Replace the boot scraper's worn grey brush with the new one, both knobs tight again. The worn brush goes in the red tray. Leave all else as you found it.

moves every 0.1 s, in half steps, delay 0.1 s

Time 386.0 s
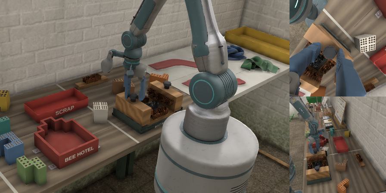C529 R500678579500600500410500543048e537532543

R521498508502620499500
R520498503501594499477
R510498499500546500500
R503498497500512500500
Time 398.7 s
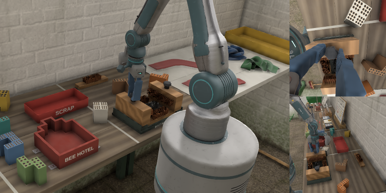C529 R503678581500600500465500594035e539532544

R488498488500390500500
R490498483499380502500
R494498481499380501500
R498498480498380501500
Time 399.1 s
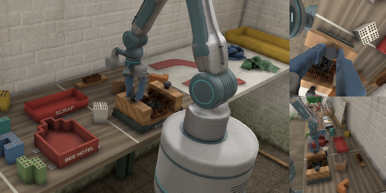C529 R501677579500600501413500549035e538532542

R502498480498380501500
R505498482498380500500
R509498483498378500500
R513498484497378501500
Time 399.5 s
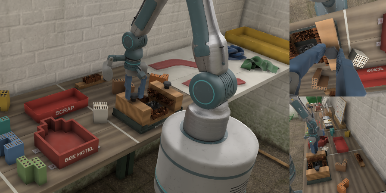C529 R500677575500600501407500463035e538531540

R516498487497380501500
R519498491497380500500
R520498495497378499500
R520498498498378499500
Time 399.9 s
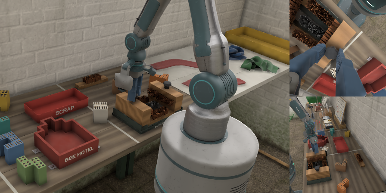C529 R503677572500600501471501404035e540530539

R518498503498380498500
R517498507498380498500
R515498510498378499500
R513498513498378499500
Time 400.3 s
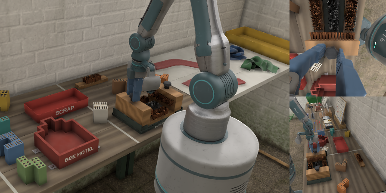C529 R507677573499600500556501417035e542530539

R509498516501380499500
R505498518502380499500
R501496516502378499500
R497494516502378500500
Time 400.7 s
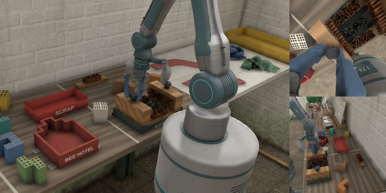C529 R509677576500600499600500492035e543530541

R496492512502406500500
R498494506502454501500
hold
hold
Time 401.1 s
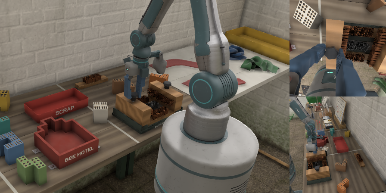C529 R508676579501600500584499555035e542530542

R502478497
R498460492500506500500
R480460468500538500500
R461476442500574500500
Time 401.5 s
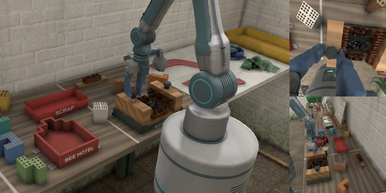C529 R508671578500600501586499551035e546528536

R447488424500596500500
R444498418497604501500
R444512415498608502500
R445530418498604500500
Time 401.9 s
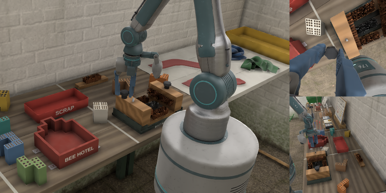C529 R498669564501600501600499492035e544527531

R456558434498584501500
R468582451498562501500
R483598473498536501500
R494604490500514503500
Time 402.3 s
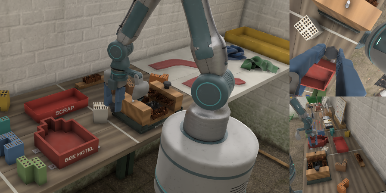C529 R488681550501600501576499435035e529532531

R501594499500504503500
R504576501
R504552501
R503534500
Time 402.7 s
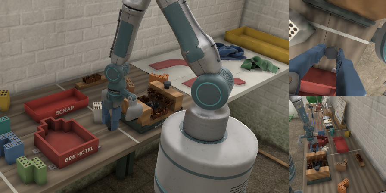C529 R487701548501600500571500430035e511545538

R503516500
hold
hold
R503502500500500500514
